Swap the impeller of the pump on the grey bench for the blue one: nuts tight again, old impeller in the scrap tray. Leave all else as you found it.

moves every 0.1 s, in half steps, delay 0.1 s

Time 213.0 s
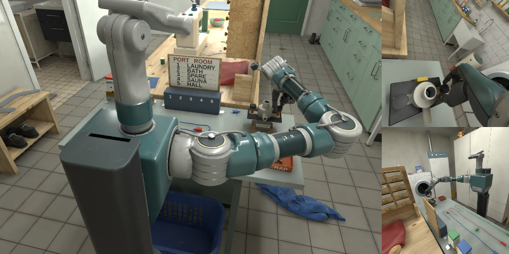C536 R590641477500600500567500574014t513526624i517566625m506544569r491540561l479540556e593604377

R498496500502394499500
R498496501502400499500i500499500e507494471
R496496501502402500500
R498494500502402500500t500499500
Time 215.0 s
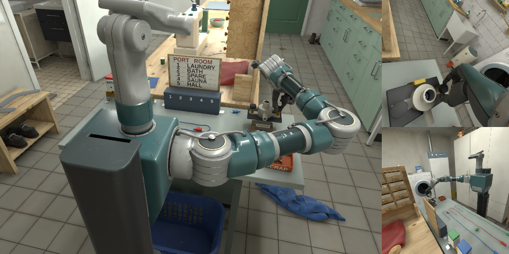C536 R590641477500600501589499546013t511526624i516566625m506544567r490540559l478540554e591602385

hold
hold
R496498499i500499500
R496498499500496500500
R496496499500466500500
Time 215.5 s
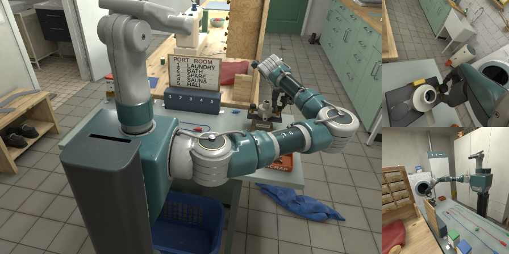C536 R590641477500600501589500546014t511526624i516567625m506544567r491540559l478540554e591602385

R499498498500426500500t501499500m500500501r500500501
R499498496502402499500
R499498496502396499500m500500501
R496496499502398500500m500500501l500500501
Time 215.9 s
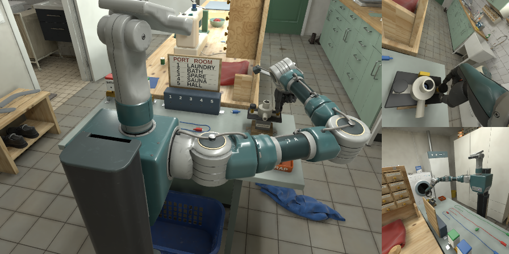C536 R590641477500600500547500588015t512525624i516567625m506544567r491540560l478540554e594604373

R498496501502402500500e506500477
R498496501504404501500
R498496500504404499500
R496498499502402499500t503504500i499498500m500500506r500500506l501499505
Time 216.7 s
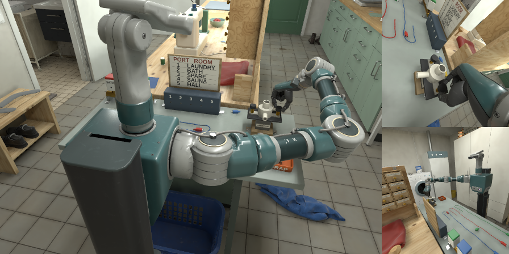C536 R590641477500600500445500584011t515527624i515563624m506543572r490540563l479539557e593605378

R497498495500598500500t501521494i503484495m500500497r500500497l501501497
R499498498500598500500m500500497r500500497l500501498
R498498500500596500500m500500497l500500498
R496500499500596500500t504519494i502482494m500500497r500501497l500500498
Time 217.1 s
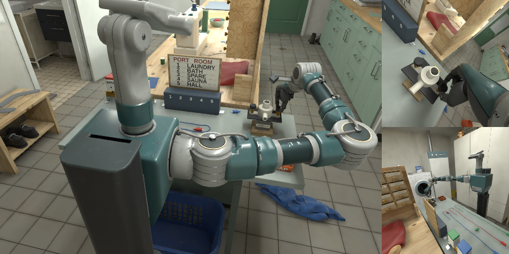C536 R590641477500600500502500600010t513529624i517564625m507543568r490540560l479540554e595603371

R496500499500602500500
R496500499498608500500t504517495i501484495m500500498
R496500499498610500500t502508498i501493498m500500499r500499500e484492566
R496500499498608500500t500499500i501500500m500500501r500499501l500500501
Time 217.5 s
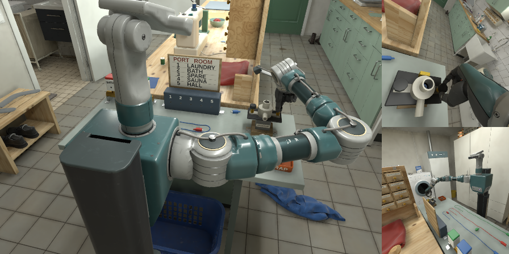C536 R590641477500600501567499574010t513529624i516564625m507544565r490541558l479540553e594603375

R496498499498550500500i501501500
R496500499498466500500t501499500i500502500r500500501
R499498494500408500500
R499498494502390500500
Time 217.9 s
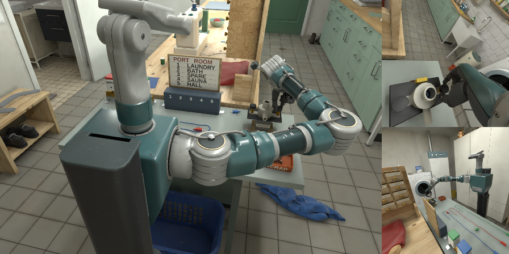C536 R590641477500600500570500571014t513526624i517566625m507544566r491540559l479540554e593603378

R499498498502392499500
R498498501502398499500
R496496501502402499500i500499500
R496496499502402500500e501500506
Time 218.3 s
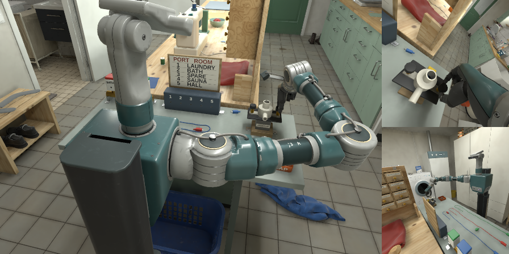C536 R590641477501600500505500600014t513526624i517567625m507544566r491540559l479540554e595604371

R496498499502402500500t502503501i498500501m500500508r499500507l500499506
R498496500502398500500t502499501i499498501
R496498499502408500500t502503499i500498499
R496498501502476500500t501512497i501490497m500500499r500501499l501501499
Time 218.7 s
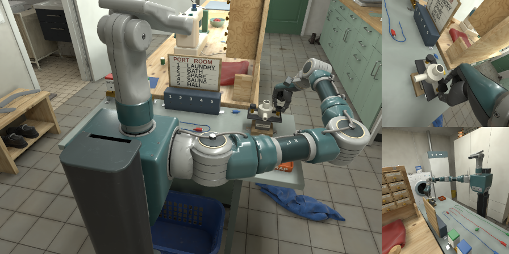C536 R590641477500600500441500581013t515526625i516566626m507543574r490540566l478539559e593605380

R496498499500554500500t501519494i502484494m500500497r500500497e509492461
R497498495500594498500t501522493i502484494l501501497
R497498497500598500500t503522493i503483494m500500497r500500497l501500497
R496498499500598500500t504520494i503482494m500500497r500500497
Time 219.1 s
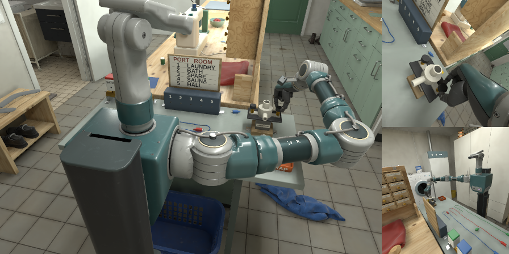C536 R590641477500600500486500599010t513529624i516564624m507543571r490540562l479540556e595603372

R496498499500598500500m500500497l500500498
R496498499500600500500t505520494m500500497r500501497l500500498
R496500499498604500500
R496500499498608500500t503512497i501489497r500500499
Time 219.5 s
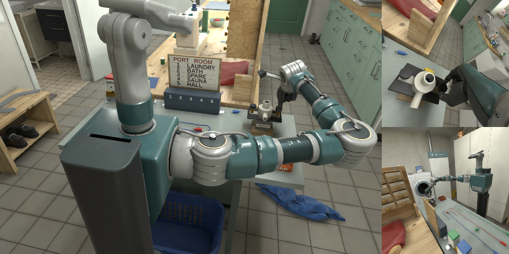C536 R590641477499600501554500584010t514529624i516564624m507543567r490541559l479540554e594603374

R494500501498610500500t500502500i500498500m500500501r500499501l500500501
R494498501498580500500t499499500i500501500m500500502
R496500499499500498500t500499500i500501500r500500501
R499500498500428498500t501499500r500500501
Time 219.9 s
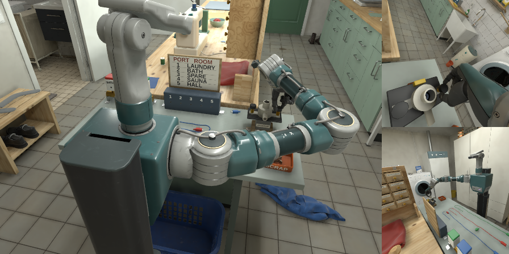C536 R590641477499600501588500547013t512527624i516566625m507543568r490540560l478539554e592603384

R502498492500394498500
R501496496502390499500
R498496500502396499500
R496496501502400499500
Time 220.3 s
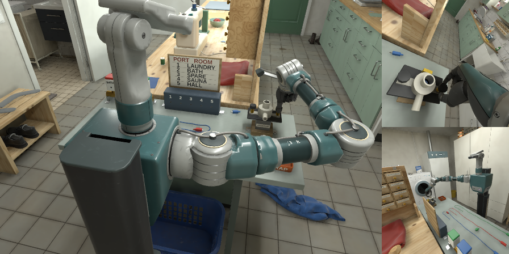C536 R590641477500600500537500593014t513526624i516567625m507543568r490540561l478539555e594604373

R496496499502402499500
R498496500502402500500t501500500i499501500m499500506r500500505l501500504
R498498500502400500500t502502500l501500505e495494540
R496498499502398499500t502510498i500493499m500500503r500501503l500500503
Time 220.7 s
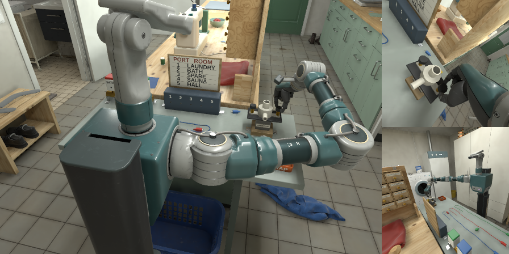C536 R590641477500600500470500595014t514526624i515567625m506543572r490540563l479539557e594605373

R496494499504446499500t502518495i502484496m500500497r500501498l500501498
R496498499502524500500t502521493i503481494r500500497
R497498497500580500500t502522493m500500497r500500497
R495498497500598500500t502523493i503483494m500500497r500500497l501501498e510488451
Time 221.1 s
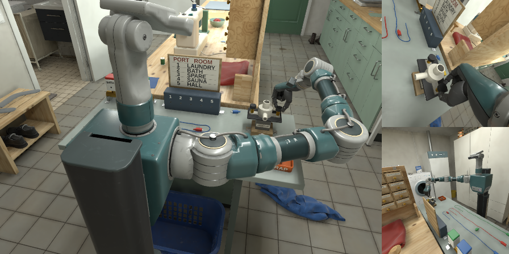C536 R591641477500600501463500593010t514529624i516564625m506543570r490540562l479540556e594604374

R496498499500598502500t503522493m500500497l500501498
R496498499500596502500i502482494m500500497r500500497l500500498
R496500499498596500500t506521493m500500497l500500498
R496500499498600500500m500500497r500501497l500501498
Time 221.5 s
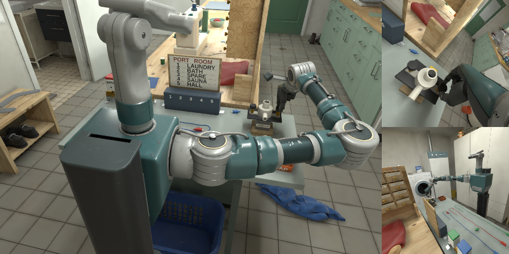C536 R590641477499600501529500596009t513529624i516564625m506543566r490541559l479541554e595602371

R496500499498604500500t504514496i502488496m500500499r500500499l500500499e489490547
R494500501500606500500t500503499i501497499m500500501r500500501l500500501
R494498501499594498500t499499500i500501500m500500502
R496498501499558498500t500499500i500501500
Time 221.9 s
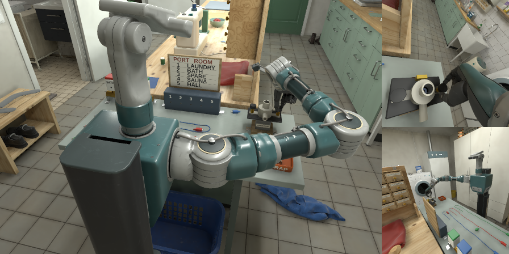C536 R590641477499600502580500560011t512528624i516565625m506543566r491541559l478541553e593601379

Rt501498500i500502500
Rt501499500
hold
Ri500499500
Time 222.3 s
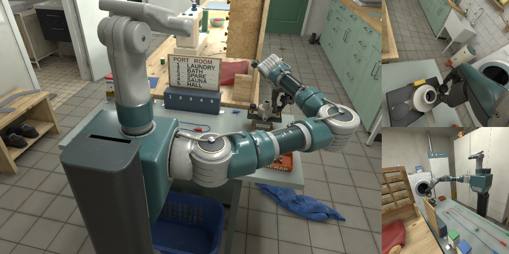C536 R590641477500600501589499546014t512526624i516567625m506543567r490541559l478541554e591600385

R497500497500498500500
R497500497500470500500
R499498498500432500500
R499498498500404500500e516502434
R499498498502396499500
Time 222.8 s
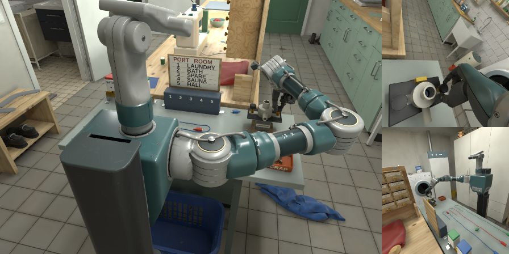C536 R590641477500600500571500570014t512526624i516567625m506543567r490541559l478541554e594601376

R498496500502398499500
R498496500502400499500
R496496501502402500500
R498498500504404501500
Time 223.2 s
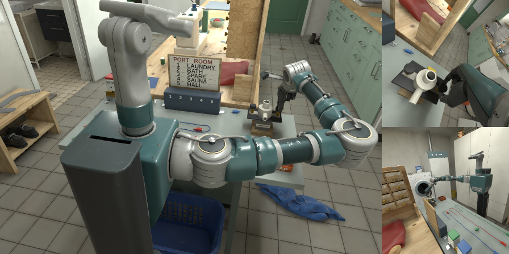C536 R590641477501600500507500600014t512526624i516567625m506543567r490541559l478541554e595603371

R496498499504404501500t503503500i499498500m500500508r500499507l501498506
R496498499502400499500t503506499i500497499m500500507r500500506l501498505
R494498499502426499500t503514497i501489497m500501503r499500502l500499502e490500549
R496498499500500500500t502520494i503481494m500500497r500500497l500500497
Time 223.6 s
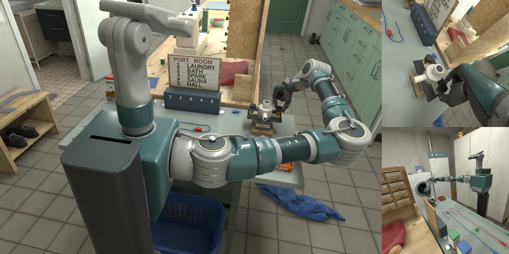C536 R590641477500600501444500583012t515527624i515565625m506543573r491540565l479539558e593604379

R497498497498568500500t500521494i502484495r500500497
R497498497500594500500t501522493i503484495m500500497r500500497l501501498
R499498498500596500500m500500497r500500497l501501498
R498500500500594500500m500500497l500501498
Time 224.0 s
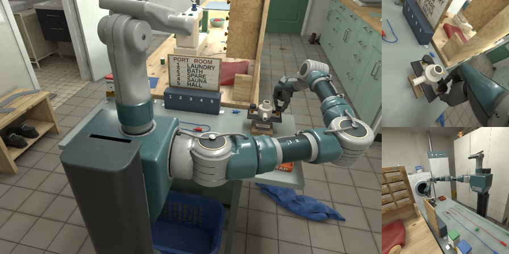C536 R590641477500600501482499598010t513529624i517564625m507543569r490540561l479540555e595603371

R496500499500596500500t504520494i501482494m500500497r500501497l500500498
R496500499500600502500
R496500499498606501500t505520494m500500497r500501498l500501498e491490545
R498500500498610501500t502510498i501491498m500500499r500500499l500500499
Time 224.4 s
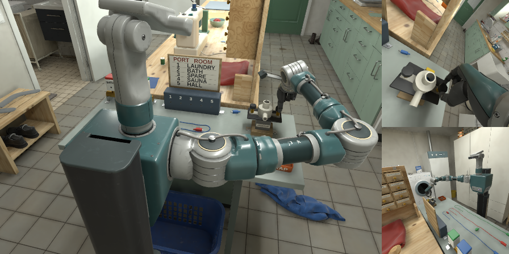C536 R590641477499600501548499587010t512529624i516564625m507543566r490541558l479540553e594601375

R496500499498612500500t499500500i502500500m500500501r500499501l500500501e480488577
R496500499498566500500t500499500i502501500
R496500499499482498500t501499500i501502500
R499500496498416500500
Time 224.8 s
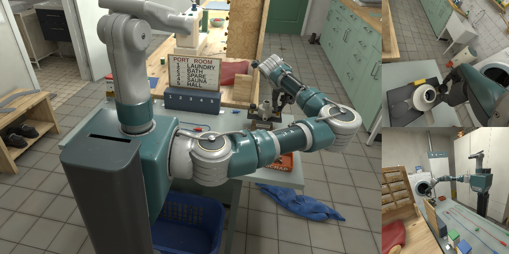C536 R590641478500600501588499548013t511527624i517565625m507543566r491540559l478540553e592600383

R502498492500392500500
R499498496502392500500i500499500
R498498501502396499500
R496498501502400499500
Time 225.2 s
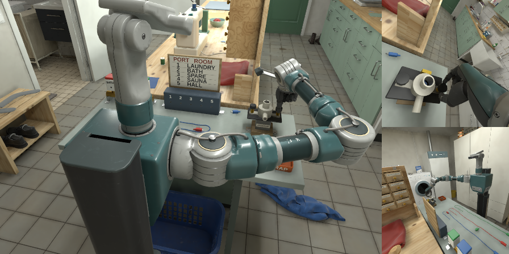C536 R590641477500600500534500594013t513527624i517567625m507543566r490540559l478541553e595602371

R498496500502404500500
R498496500502406500500t503501500i498501500m500500508r500500507l500499506
R496496499504404501500t502504500i498499500
R496498499502400500500t503512497i500492498m500501504r499501504l501499503e488500561
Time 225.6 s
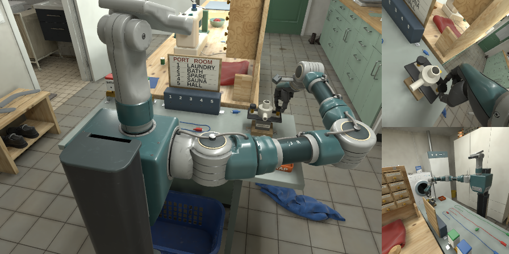C536 R590641477500600500468500595013t514526624i516566625m507543570r491540562l478540557e594604375

R496498499502454500500t502520494i502484495m500500498r500501498l501501498
R496496499500532500500t502521493i503481493r500500497
R497498497500584500500t500523493i502483495m500500497r500500497l501500498
R497498497500596500500t502519495i502486496m500500497r500500497l500500498
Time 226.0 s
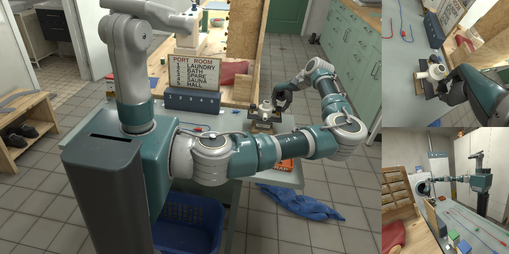C536 R590641477500600500457500590010t515529624i516564624m507543570r490540562l479540556e594603374

R496498499500596500500t503519494i502485495m500500497l500500498
R496498499500596500500m500500497r500500497l500500498
R496500499498596500500t504521493i502482494m500500497l500501498e498490510
R496500499498602500500m500500497r500501497l500501498
